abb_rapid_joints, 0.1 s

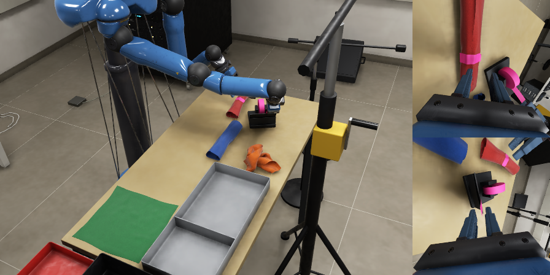R joints -8 65 28 37 -104 -15, 672 -7 138, -29 55 -79, -37 70 62, 22. L joints -19 -5 137 -10 -101 -76, 450 130 89, 53 0 -85, 85 0 53, 40. Torso joints 655. Base. Camera 1190 -1476 1165, -40 69 -60, 89 46 -6
T_ROB_R: MoveAbsJ [-7.5,64.6,27.9,36.8,-104.4,-14.6], vmax, fine, tool0;
T_ROB_R: g_MoveTo 21.6;
T_ROB_L: MoveAbsJ [-18.8,-5.0,136.9,-10.1,-101.4,-75.8], vmax, fine, tool0;
T_ROB_L: g_MoveTo 40.1;
Set_torso [655.1];
Set_base [0.0,0.0,0.0];

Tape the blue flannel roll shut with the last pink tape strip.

T_ROB_R: MoveAbsJ [-8.1,63.6,28.4,36.7,-103.6,-14.4], vmax, fine, tool0;
Set_base [0.2,0.0,0.0];
